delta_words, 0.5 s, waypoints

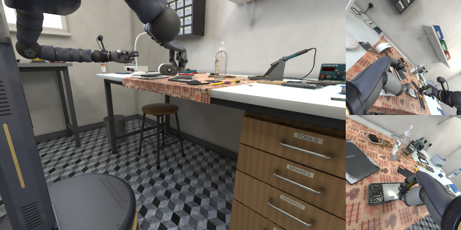R 32 26 904, 12 99 11, 98 -13 11, 2, tips 15 37 124, 24 57 126, 6 52 124, -10 43 55, -22 42 51. L -228 -48 1072, 85 0 -53, -53 0 -85, 35, tips 15 -22 124, 24 -72 125, 6 -72 125, -10 -40 66, -22 -39 59. Base. Camera 856, 0 29 96, 100 0 0

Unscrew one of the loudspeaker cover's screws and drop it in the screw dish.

R right 74 down 10 near 21 cw 12 tipright 1 close 2t503509497i497489496m500501500r500500500l501500500 L right 0 close 1t500500500i500500500m500500500r500500500l500500499 B500500500
